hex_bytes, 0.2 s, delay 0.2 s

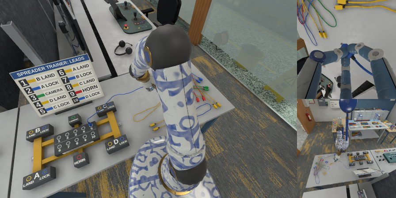R 29 624 550, 31 86 41, -93 37 -7, 4, tips 0 -6 144, 12 3 146, -11 4 147. Base. Camera 1584, 0 81 58, 100 0 0

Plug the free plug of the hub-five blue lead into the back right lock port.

80B92A713707814985FFF800800800800800800800800800800800800
